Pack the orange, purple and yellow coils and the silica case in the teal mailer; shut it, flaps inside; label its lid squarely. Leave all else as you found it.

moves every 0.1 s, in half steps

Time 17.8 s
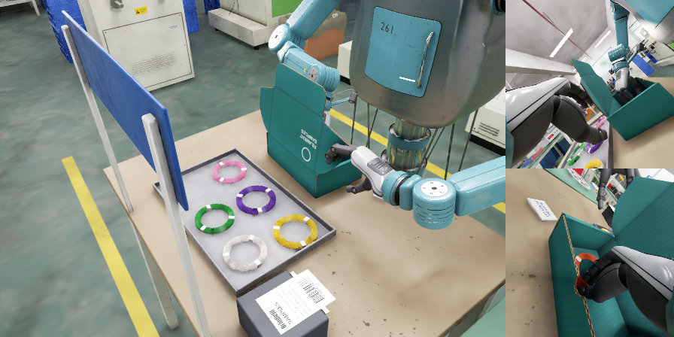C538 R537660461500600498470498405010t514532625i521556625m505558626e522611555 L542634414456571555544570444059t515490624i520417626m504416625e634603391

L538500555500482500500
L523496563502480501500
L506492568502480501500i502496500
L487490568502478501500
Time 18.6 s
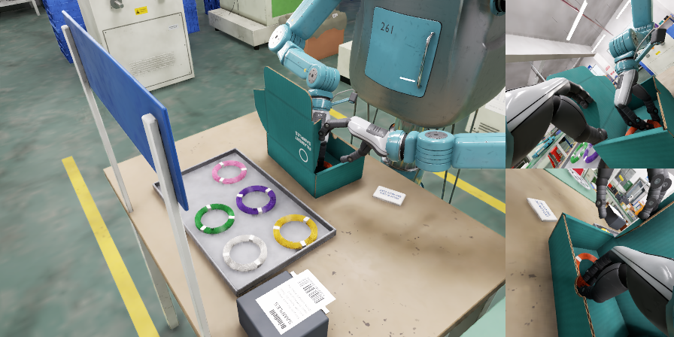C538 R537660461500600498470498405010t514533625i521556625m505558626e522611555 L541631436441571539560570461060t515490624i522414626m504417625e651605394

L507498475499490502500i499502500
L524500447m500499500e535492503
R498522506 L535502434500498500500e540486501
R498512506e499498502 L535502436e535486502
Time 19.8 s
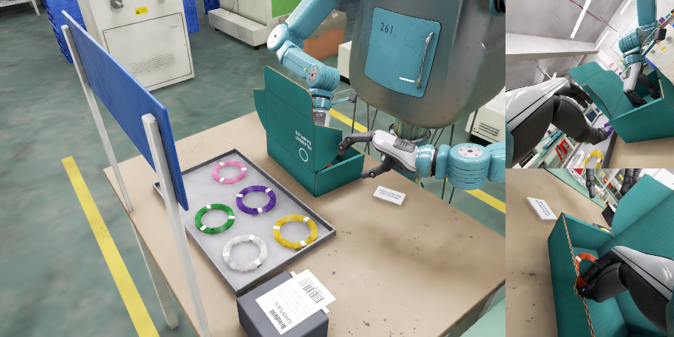C538 R536660462500600498470498405010t515532625i522556626m504559626e521610556 L549631419439571535561571464059t515490624i521416625m504416625e661601394

hold
hold
hold
R500500500t501508498i499496499m500497499 L480506491496502492500t500495500i500505500m500505500
R500498500t500501500i500499500m500499500 L460512482491504484500
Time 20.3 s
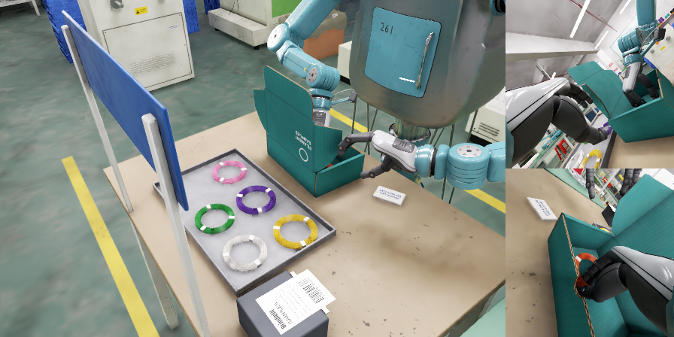C538 R536660462500600498470498405010t515532625i521556626m504559626e521610556 L548632419441572535562569463058t515490624i521417626m504417625e660601393

Rt500499500i500501500m500501500 L441518475485504476500i500505500m500505500
Rt500499500i500502500m500502500 L430522476482504473500t500496500i500504500m500505500
R500498500t500498500i500502500m500503500 L424524487480506472500m500501500
R500494500t500498500i500503500m500503500 L420526498480506472500t500485498i500510499m500504499e389474479
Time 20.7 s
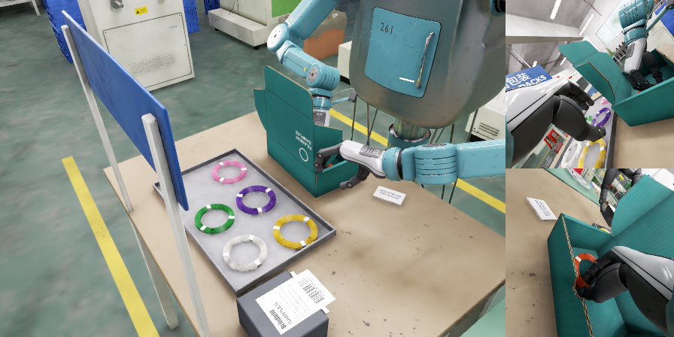C538 R536660462500600498470498405015t515530625i521559626m504561626e521610556 L534637415457586527572551453047t516484624i521423626m504423625e641596385

R497474501t500493499i500510499m500508499 L415528509480504472500t499500500i500501500m500500501
R494450506501500498500t500489499i500515499m500512499 L412530516480504472500t500501500m500501500
R478434526501498496500t500485499i500518499m500515499 L408532521480506472500
R460428550502498494500t500484500i500518500m500517500 L406532523480506472500t500502500
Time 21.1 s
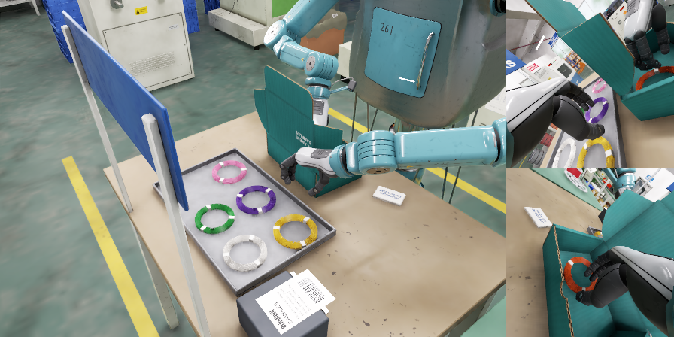C538 R534650464501600499470499405038t515520624i521573625m504573625e517607557 L516644417477596516578528444043t515482624i521424626m504424625e615592387

R448432567504498493500t501489500 L412532523480506472500
R444438576504498495500 L424532518481506475500
R444448582501498496500m500502500 L449530512484506480500
R445458587e492418599 L477524507488504485500
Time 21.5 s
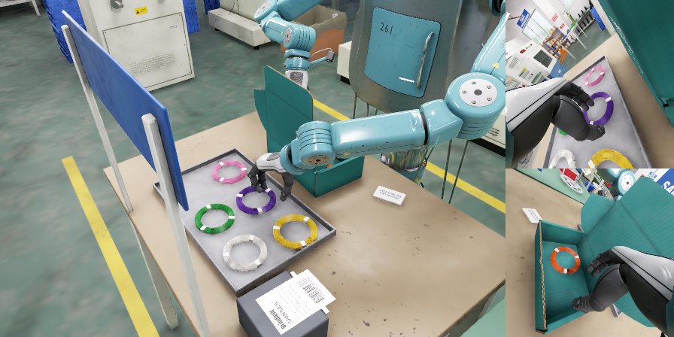C538 R524638477504600500471502404060t515509624i521584625m504584625e511593574 L502650420494600505578508439044t515483624i521424626m504424625e590588400

R445468591 L493514502
R445474593
R446478596502502501500
R448478596501504503500
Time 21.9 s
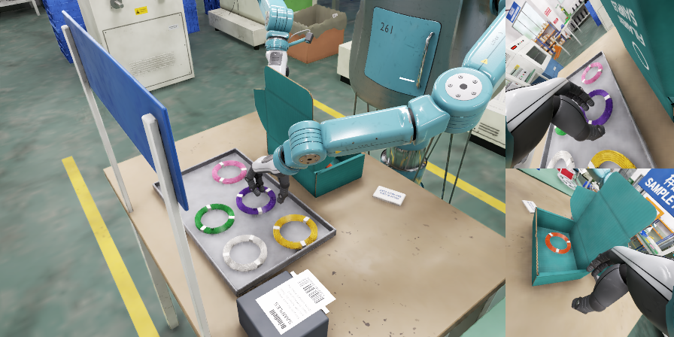C538 R511631500504600501471502404061t515509624i521585625m504584625e515574595 L501652421499600501578502437044t515483624i521424626m504424625e587588403

R452476598501504504500
R456474597498504506500
R471476583498504506500
R484480564501504504500
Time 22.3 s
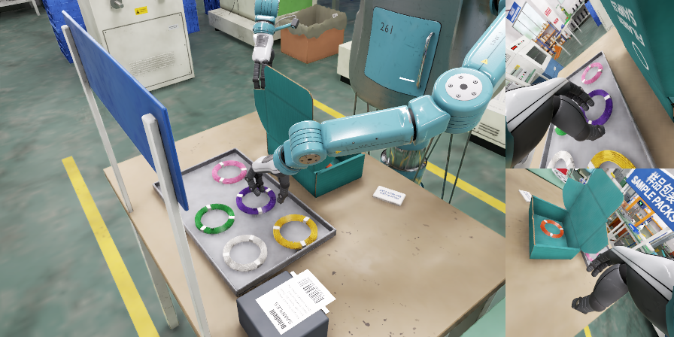C538 R502625519501600499468499405061t515509624i521585625m504584625e525555609 L501652421499600501578502437044t515483624i521424626m504424625e587588403

R495488534
hold
hold
R498502499
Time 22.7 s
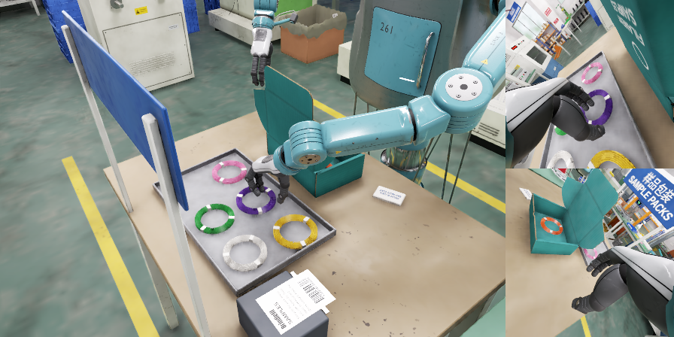C538 R502624524500600500467500405061t515509624i521585625m504584625e528550611 L501653421499600501578502437044t515483624i521424626m504424625e587588403

hold
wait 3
L501498498
hold
hold
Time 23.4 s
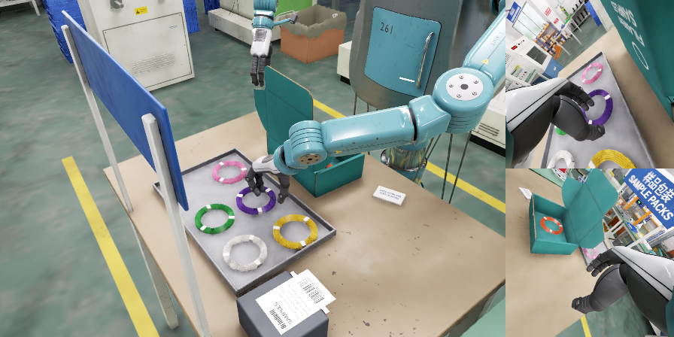C538 R502624524500600500467500405061t515509624i521585625m504584625e528550611 L501652420499600501578502437044t515483624i521424626m504424625e587588403

hold
L498514499t500495500i500505500m500504500
L498526499
L497528501i500505500m500504500
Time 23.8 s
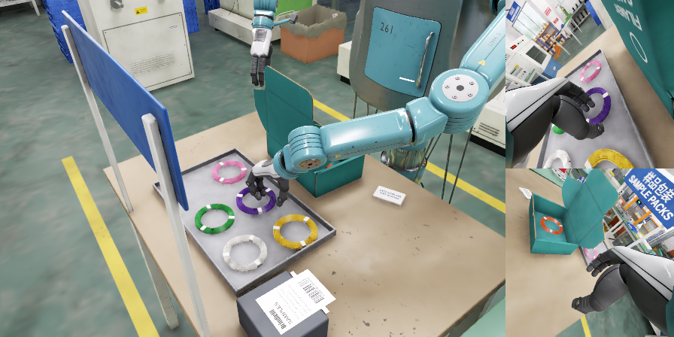C538 R502624524500600500467500405061t515509624i521585625m504584625e528550611 L500656420499600501578502437036t515479624i521428626m504427625e587589404

L497522501498500499500t500496500i500506500m500504500
L500520500t500496500i500506500m500504500
L500518500i500506500m500504500
L500510500t500496500i500506500m500504500
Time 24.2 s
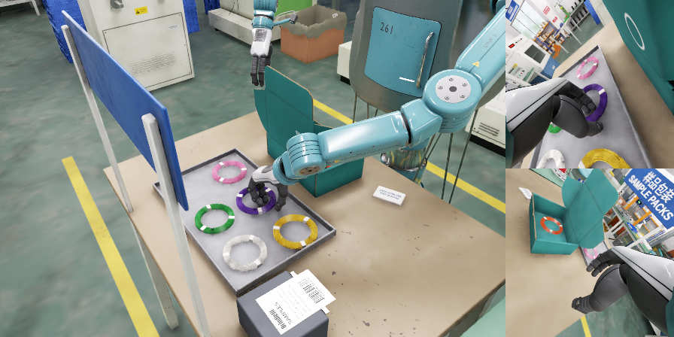C538 R502624524500600500467500405061t515509624i521585625m504584625e528550611 L500660420499600501578501437027t515475624i521435626m504432625e585590407

Lt500496500i500506500m500504500
Lt500496500i500506500m500504500
Lt500495500i500506500m500504500
Lt500495500i500506500m500504500
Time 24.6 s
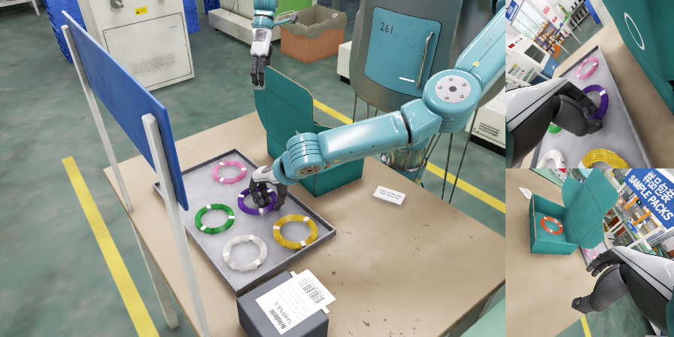C538 R502624524500600500467500405061t515509624i521585625m504584625e528550611 L500660420499600500578501437017t515472625i521442626m504437625e585590407

Lt500495500i500506500m500504501
Lt500500499i500501499m500504500
Li500501499m500505500
Lm500506500
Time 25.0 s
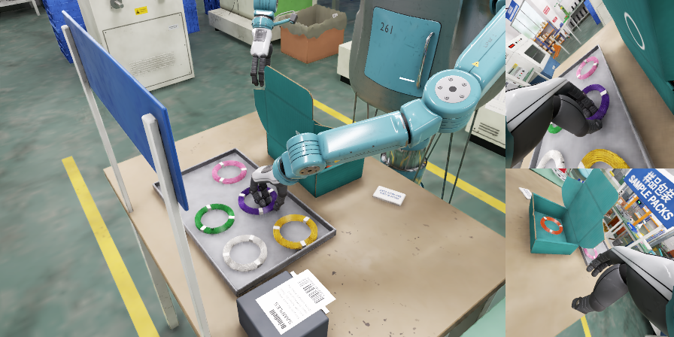C538 R502624524500600500467500405061t515509624i521585625m504584625e528550611 L500660420499600500578501437015t515472624i521443626m504441626e585590407

L500498500t500496500i500504499m500500499
L500484500t501490498i500507498m500500499
L500466500t501484496i499509497m500501498
L501460498t501485496i499509497m500504498
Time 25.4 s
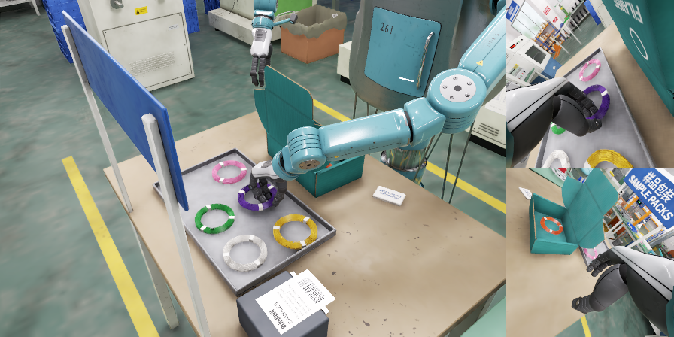C538 R502624524500600500467500405061t515509624i521585625m504584625e528550611 L500655420499600500578501438012t515470624i521444626m504441625e586589405

L500464500i499510496e505480480
L500478500
hold
L500500500
